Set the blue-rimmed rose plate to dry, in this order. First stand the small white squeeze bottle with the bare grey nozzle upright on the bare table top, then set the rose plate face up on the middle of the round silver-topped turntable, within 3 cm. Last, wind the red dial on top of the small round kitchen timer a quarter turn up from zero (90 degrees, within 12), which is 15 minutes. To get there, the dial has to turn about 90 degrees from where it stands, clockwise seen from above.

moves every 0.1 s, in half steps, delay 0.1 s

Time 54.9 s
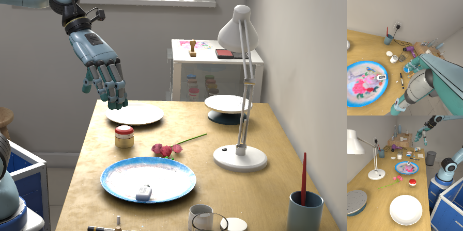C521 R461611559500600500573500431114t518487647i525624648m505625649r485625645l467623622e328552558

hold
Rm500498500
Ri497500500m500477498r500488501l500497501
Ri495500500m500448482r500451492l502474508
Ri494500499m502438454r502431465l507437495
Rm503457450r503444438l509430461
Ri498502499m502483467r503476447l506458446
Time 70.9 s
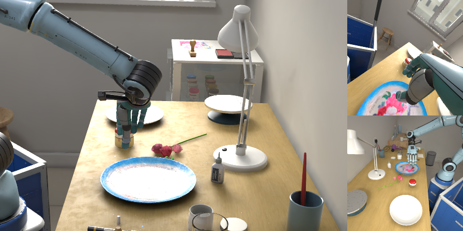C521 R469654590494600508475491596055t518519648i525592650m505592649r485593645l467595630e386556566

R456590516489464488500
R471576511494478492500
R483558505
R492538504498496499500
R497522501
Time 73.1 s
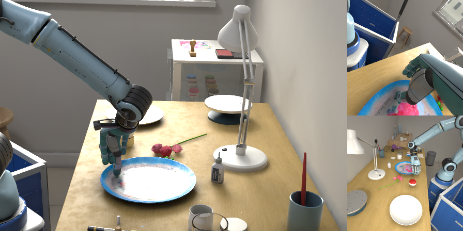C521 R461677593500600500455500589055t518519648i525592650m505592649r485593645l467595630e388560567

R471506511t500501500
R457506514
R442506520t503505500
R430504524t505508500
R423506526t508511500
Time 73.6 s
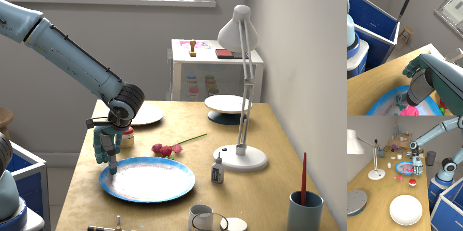C521 R456677595501600499454501589062t512512648i525592650m505592649r485593645l467595630e382560567

R419506526t510513500
R418506528t510513500
R418506528t509512499
R418506528t508511499
R419506526
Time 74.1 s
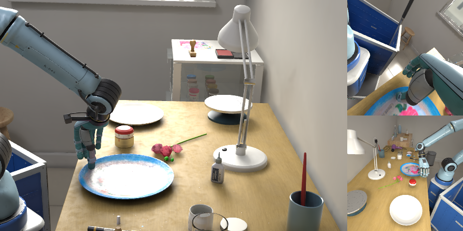C521 R440676601502600498454502589056t517518648i525592650m505592649r485593645l467595630e366560566

R421504525
R430504524
R440504521t504506500
R454504516t502505500
R466504511t502504500
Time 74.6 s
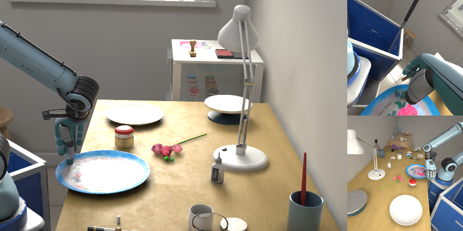C521 R425676606501600499454502589052t520522648i525592650m505592649r485593645l467595630e352562561

Rt502504500
R488506504t502503500
Rt502503500
R496506501t502503500
Rt502503500
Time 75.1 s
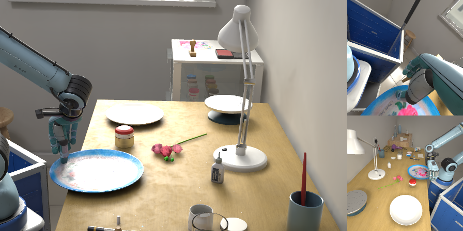C521 R421676607501600499454501589053t519521648i525592650m505592649r485593645l467595630e348562559

Rt502502500
Rt501502500
R498506499500498500500t499504500i500496500m500496500r500496500l500497500
R497504497492494497500t499505500i500494500m500495500r500493500l500493500
R494504494484488492500i500494500m500495500r500495500l500495500
R493502491471482486500t499504500i500494500m500495500r500495500l500495500
R491500488461474480500t500504500m500495500r500496500l500496500
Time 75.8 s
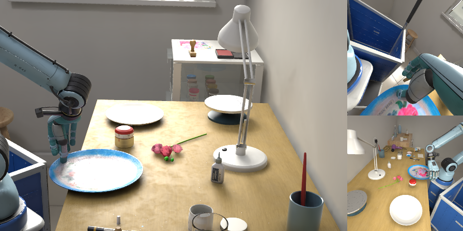C521 R420676607502600495452506587044t518525648i525586650m505587649r485587645l467590630e348562558

R490500486452470473500t500501500m500499500
R491504484449466469500t501506499i500496499m500498499l500498500
R490510481449464465500t500502500i501500500m500499500
R491512482450464461500
R491516482453464460500i500502500
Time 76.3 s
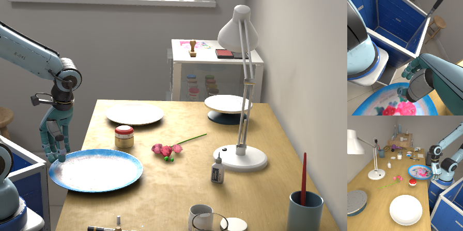C521 R419677602525590465439543567033t518531648i525580649m505583649r485583645l467585630e351561546

R493518485456462457500
R495518485458462456500e569508467
R498518487459462454500e574510484
R504520489462464452500
R507520492463466449500
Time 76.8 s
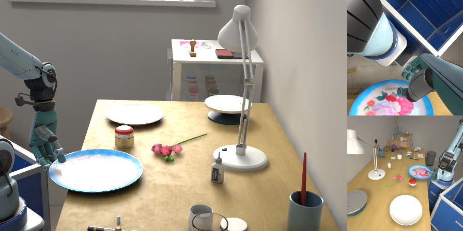C521 R420679597561562451446578531035t518529648i525582649m505582649r485583645l467585630e364562537

R511522493464470447500
R513520494464476445500
R515518493467482448500
R515514495472488454500
R513510494480492465500e511518578
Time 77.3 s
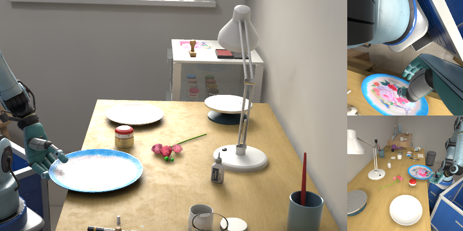C521 R423682596587519455477597498035t518529648i525582649m505582649r485583645l467585630e377563551

R508506496487496476500e503516550
hold
hold
hold
hold
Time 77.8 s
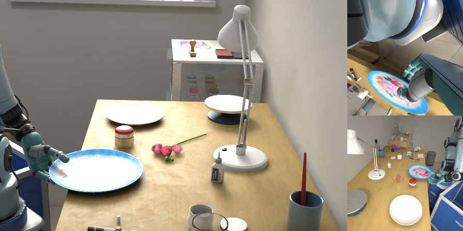C521 R425682595590500457494599488035t518529648i525582649m505582649r485583645l467585630e378566562

Rt500504500i500497500m500496500r500496500l500496500
Rt500505500i500495500m500495500r500495500l500495500
Rt500505500m500495500r500495500l500495500
Rt500505500i500495500m500495500r500495500l500495500
Rt500504500i500495500m500495500r500495500l500495500
Rt500504500i500495500m500495500r500495500l500494500
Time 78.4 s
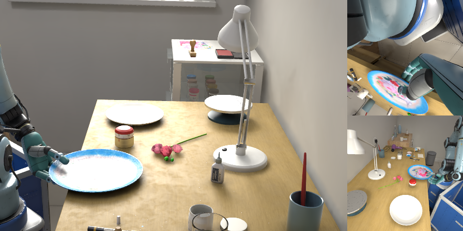C521 R425682595590500457494599488023t518536648i525577649m505576649r485577645l467579630e378566562

Rt500504500i500495500m500495500r500495500l501494500
Rt500505500i500495500m500495500r500495500l501494500
Rt500505500i500495500m500495500r500495500l500494500
Rt500505500i500495500m500495500r500495500l500495500
Rt500505500i500495500m500494500r500495500l500495500
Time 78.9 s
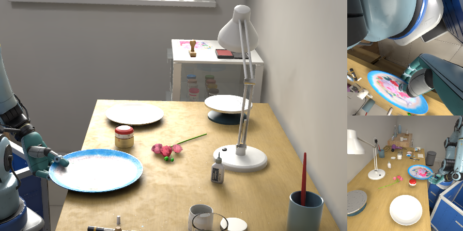C521 R425682595590500457494599488008t518543648i525569649m505568649r485569645l467569630e378566562

Rt499500500i500494500m500494500r500495500
Rt500506498i500497499m500499499r500494500l500496500
Rt501518493i499493496m500497497
Rt503528488i499488494m500495496
Rt503529488i499486494m500493497
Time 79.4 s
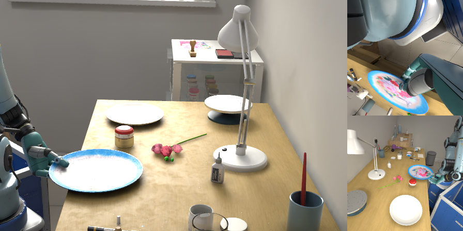C521 R425682595590500457494599488001t518545648i525564649m505563649r485560645l467562630e378566562

Rr500497498
Rm501494497
Rr501497498
R498498499r501497499
R498494499
R501482498
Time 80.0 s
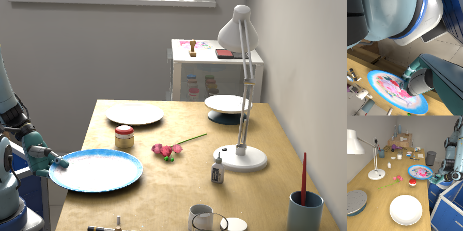C521 R425682595590501457493599488000t518546648i525564649m505563648r485559644l467562630e378566561

R503468499
R508450501499500497500
R512438502t503526489i499484493m500492497r501496498
R516428502
R517426500
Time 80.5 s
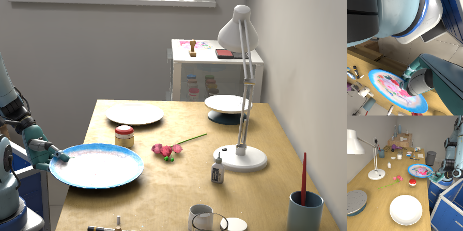C521 R426675595590502457492599488000t518547647i524565649m505564648r485560645l467562630e378563555

R513438500
R508454501
R504474501
hold
hold
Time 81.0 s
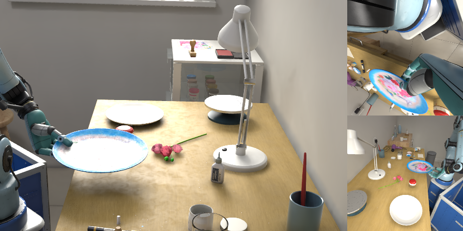C521 R429664595590502457492599488000t518547647i524565649m505564648r486560645l467562630e377561546

hold
hold
R502492507
R505484515499498496500
R510472527499496496500
R516462540499492497500e500498506
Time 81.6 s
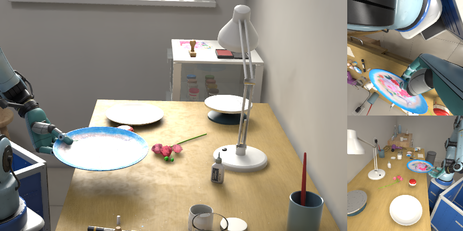C521 R429663596590502457492599488000t518547647i524565649m505564648r486560645l467562630e377561546

R523452555499486497500e499496508
R533446569499482496500e498494512
R545440582499476496500e498492516
R555438590498472495500
R567440594498468495500
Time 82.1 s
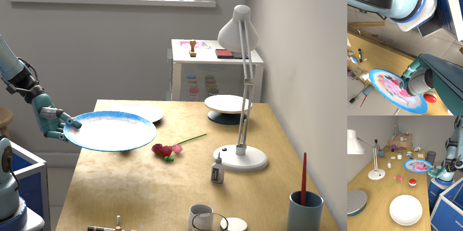C521 R435653608594503466493599488000t518547647i524565649m505564648r486560645l467562630e377559547

R575446594500466494500
R583454595500466494500t502525489i500483493m501493498
R587460595499464496500
R591466592499464496500
R595470591499464496500
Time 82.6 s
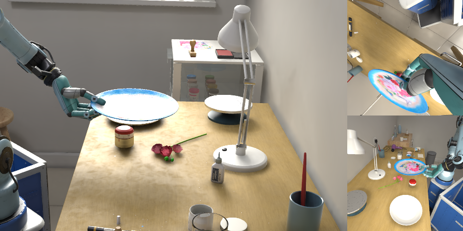C521 R451643629599502488496599486000t519547647i526565649m505564648r486560645l467562630e375556553

R598476588500464494500e503502539
R601482587500464494500
R604486584501462496500
R607492582501462496500
R609494581501462496500
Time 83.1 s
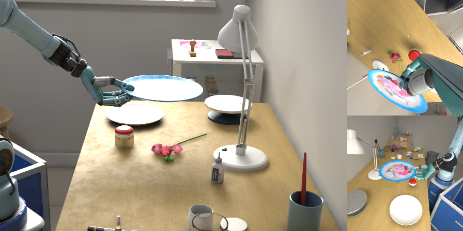C521 R472639649599502513500599486000t519547647i526565649m505564648r486560645l467562630e376556563

R610498579501462496500
R611504575501464496500
R612508572501464496500
R610512567501466496500
R606514561504466495500
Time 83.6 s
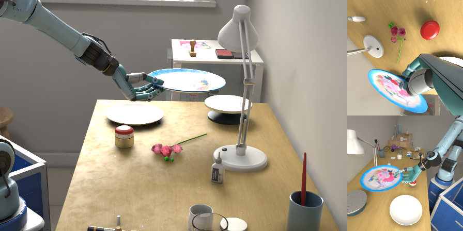C521 R495639667592502538503599486000t519547647i526565649m505564648r486560645l467562630e385555576

R600516554503468497500m500494498r500495497
R595520549503470497500
R591524543503474497500
R591528537503474497500
R591536530503476497500
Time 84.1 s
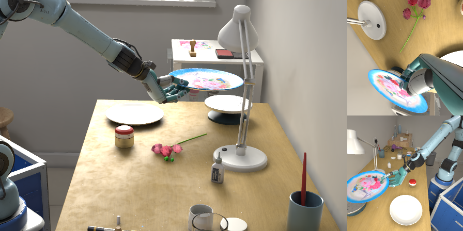C521 R516644680582502557506599487000t519547647i526565649m505564648r485559644l467562630e399557588

R591544526503476497500
R586550522503480497500
R579554517503482497500
R566552513503486497500
R552548508503490497500
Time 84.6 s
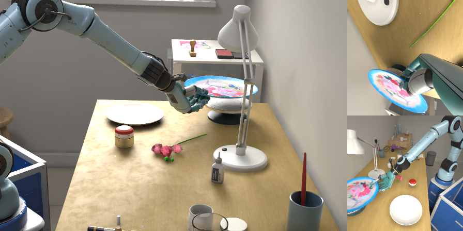C521 R534655686572502570508599488000t519547647i526565649m505564648r485559644l467562630e415566596

R532540505
R520528503505496498500i497482492
R508518501
R504508501
R502502501
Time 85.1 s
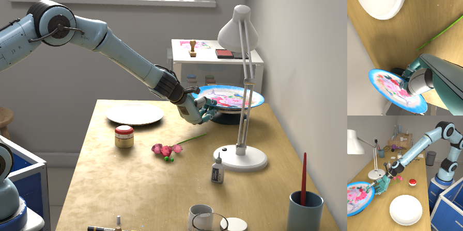C521 R541664687568502573509599489000t519547647i525565649m505564648r485559644l467562630e421575598

hold
R500496500505500498500
hold
R500494500506500496500
hold
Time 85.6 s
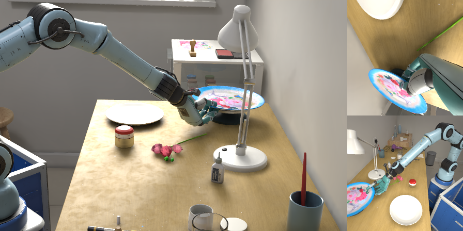C521 R541665687568501573509599490000t519547647i524565649m505564648r485559644l467562630e421577597

hold
hold
Rt501524490
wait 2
R501494503
R501492503
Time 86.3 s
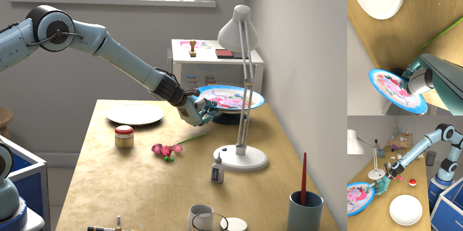C521 R541665687568500573510599490000t519547647i524565649m505564648r485559644l467562630e420578597

hold
hold
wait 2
R500496500
R500502500
R502506501
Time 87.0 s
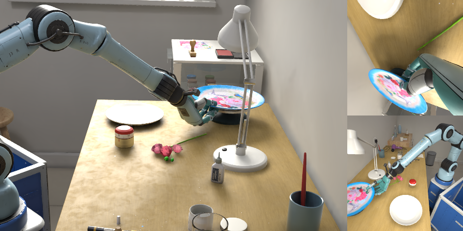C521 R541665687568500573510599490000t519547647i524565649m505564648r485559644l467562630e420578597

R502508501
R502508501
R500508500
R500510500
R500510500
